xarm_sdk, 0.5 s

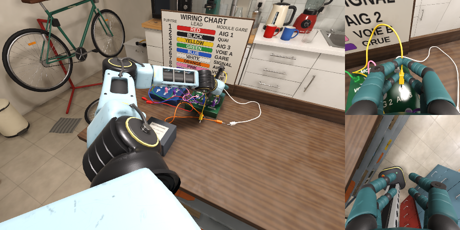R 396 -285 195, 0 0 -100, -23 -97 0, 25, tips 19 -20 131, 19 20 131, -19 20 131, -19 -20 131. L 566 576 87, 75 31 -59, 39 -92 0, 0, tips 18 5 131, 19 -5 132, -19 -13 131, -19 9 131. Base. Head 66 44. Camera 86 76 534, 29 66 -69, 92 -40 0
right.set_servo_cartesian([396.4, -284.7, 194.9, -180.0, 0.0, -13.2])
right.set_gripper_position(187)
right.move_thumb(18.5, -20.4, 130.9)
right.move_index(18.6, 20.3, 130.7)
right.move_middle(-18.6, 20.4, 130.9)
right.move_ring(-18.6, -20.4, 130.9)
left.set_servo_cartesian([566.4, 575.8, 87.4, -179.8, -53.9, 22.5])
left.set_gripper_position(0)
left.move_thumb(18.1, 5.4, 131.0)
left.move_index(18.6, -5.4, 132.2)
left.move_middle(-18.6, -13.1, 131.0)
left.move_ring(-18.6, 9.4, 131.0)
base.move(0.0, 0.0, 0.0)
head.move(66.2, 43.5)

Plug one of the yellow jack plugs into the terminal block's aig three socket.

right.set_servo_cartesian([396.2, -284.6, 195.0, -180.0, 0.0, -13.2])
right.set_gripper_position(186)
right.move_thumb(18.5, -20.9, 130.7)
right.move_index(18.6, 21.0, 130.5)
right.move_middle(-18.6, 20.8, 130.8)
right.move_ring(-18.6, -20.9, 130.8)
left.set_servo_cartesian([562.3, 571.8, 81.1, -180.5, -55.9, 23.1])
left.move_thumb(18.2, -6.9, 124.9)
left.move_index(18.6, 15.0, 120.9)
left.move_middle(-18.6, 5.2, 122.8)
left.move_ring(-18.6, -8.3, 121.7)
base.move(-0.1, 0.0, 0.0)
head.move(66.1, 43.5)
